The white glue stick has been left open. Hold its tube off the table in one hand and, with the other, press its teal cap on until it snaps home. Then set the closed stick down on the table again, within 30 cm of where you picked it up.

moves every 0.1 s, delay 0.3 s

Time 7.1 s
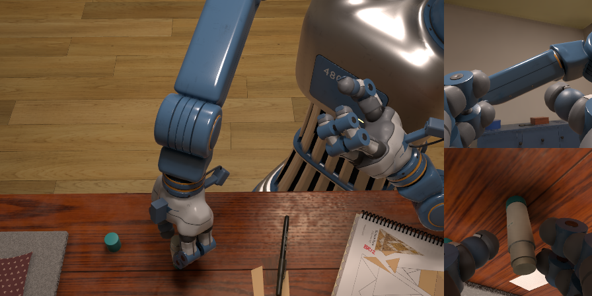C552 R483666340488596476566490426028t500475616i515524618m485524618e518593422 L542615364428436526535500594041t500533616i515469617m485469617e655633360

Rt500506500i500494500m500494500
Rt500506500i500494500m500494500
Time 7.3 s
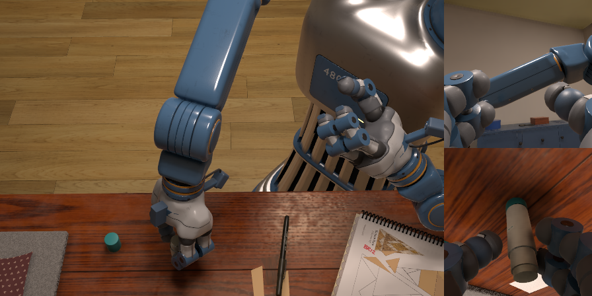C552 R483667340488596476566490426022t500477616i515521618m485521618e518594422 L542615364428436526535500594041t500533616i515469617m485469617e655633360

Rt500501499i500493501m500498499
Rt500502499i500493502m500497499
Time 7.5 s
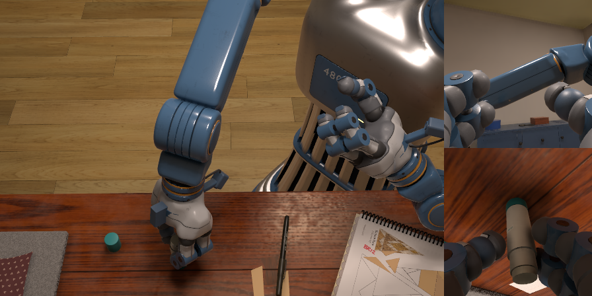C552 R483667340488596476566490426016t500480616i515518618m485519618e518594422 L542615364428436526535500594041t500533616i515469617m485469617e655633360

Rt500504497i500497497m501495497
Rt500507497i499496495m501494497
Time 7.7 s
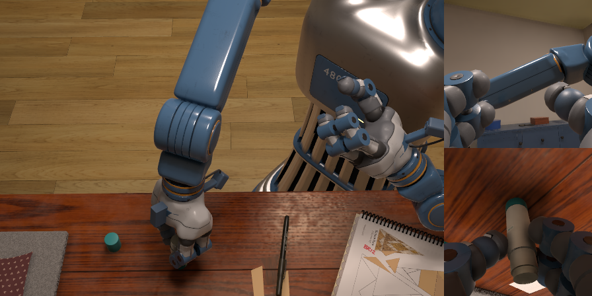C552 R483667340488596476566490426014t500481617i515516619m484518619e518594422 L542615364428436526535500594041t500533616i515469617m485469617e655633360

R500499500t500506497i499498495
R501492500i498498497
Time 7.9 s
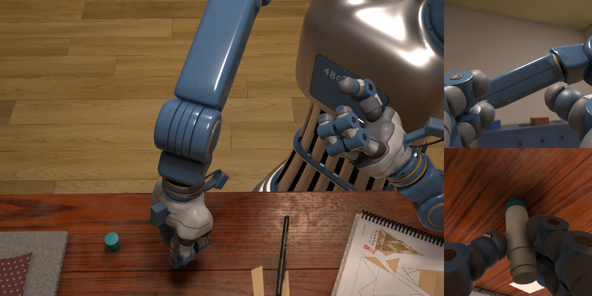C552 R483667340488596476566490426013t500481616i516514621m484517618e518594422 L542615364428436526535500594041t500533616i515469617m485469617e655633360

R502482502499500500500m502495498
R506465505498500498500m503495498
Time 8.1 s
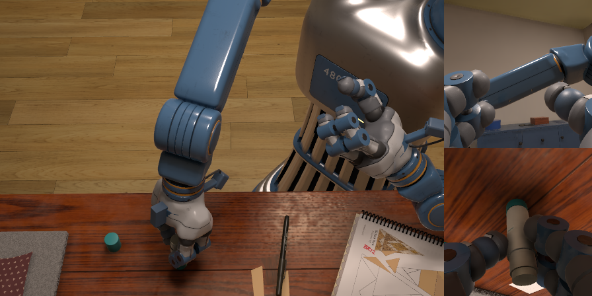C552 R483667340488596476566490426011t500482616i516514618m483517618e518594422 L542615364428436526535500594041t500533616i515469617m485469617e655633360

R510452509497500494500
R515448514495499487500t500505498i497497499
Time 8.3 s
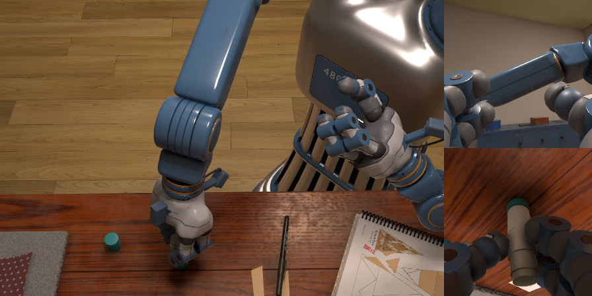C552 R483664340488596475566489426011t500482616i516514617m483517618e518590423 L542615364428436526535500594041t500533616i515469617m485469617e655633360

R518450517494498481500t500506497i497497498m503494497
R521452519493498479500
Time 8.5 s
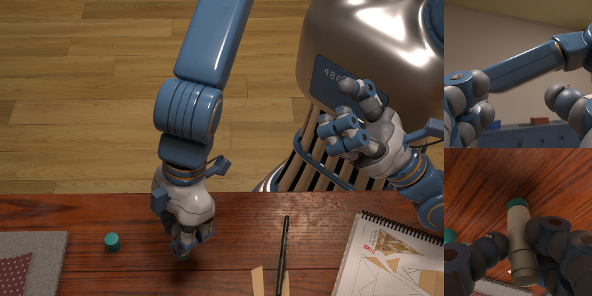C552 R485653342491596473566485426011t500482616i516514617m483517618e516581427 L542615364428436527535500594041t500533616i515469617m485469617e655633360

R523453520493498478500i497496498m504493497
R526454522493498478500
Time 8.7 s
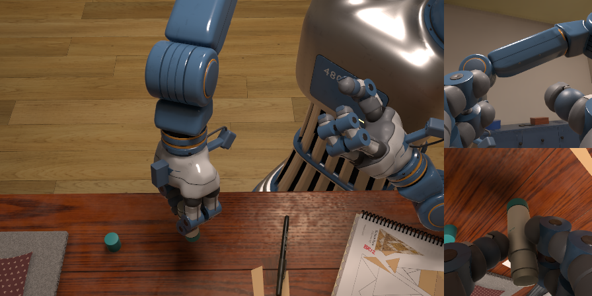C552 R489643346505595469564473428011t500482616i516514617m483517618e512572433 L542615364428436527535500594041t500533616i515469617m485469617e655633360

R527457523493498478500
R529459523493498478500
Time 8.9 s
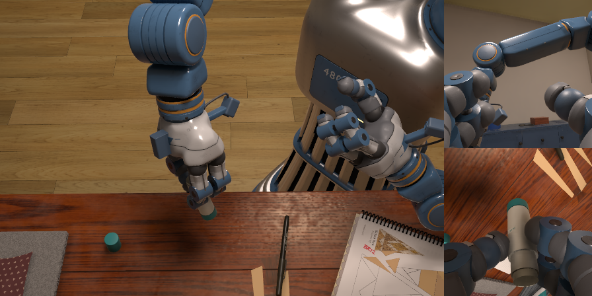C552 R494633350520591464559460430011t500483615i516514617m483517618e508566441 L542615364428436527535500594041t500533616i515469617m485469617e655633360

R531459524494498478500
R532461525495497480500
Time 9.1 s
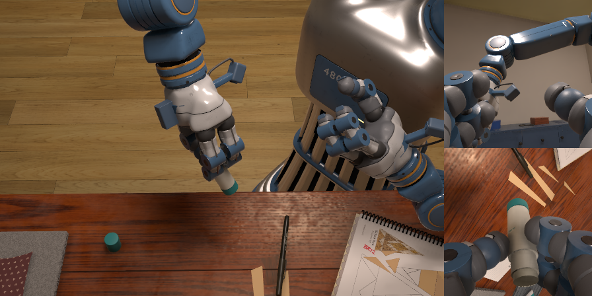C552 R500623355534585460553447434011t500483615i516514617m483517618e504561449 L542615364428436527535500594041t500533616i515469617m485469617e655633360

R533464524496497483500
R533469521497498487500
